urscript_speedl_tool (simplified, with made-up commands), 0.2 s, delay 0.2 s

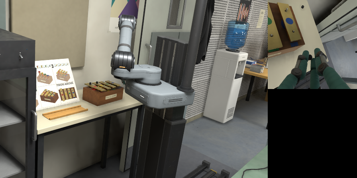R 12 542 1884, 12 62 77, 9 -78 61, 17. Base. Camera 690, 4 30 95, 99 -12 0

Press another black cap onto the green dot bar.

speedl(in_tool([0.162, 0.020, 0.017, 0.01, 0.55, -0.47]), a=5)
rq_move(226)
set_base([0.000, 0.000, 0.00])
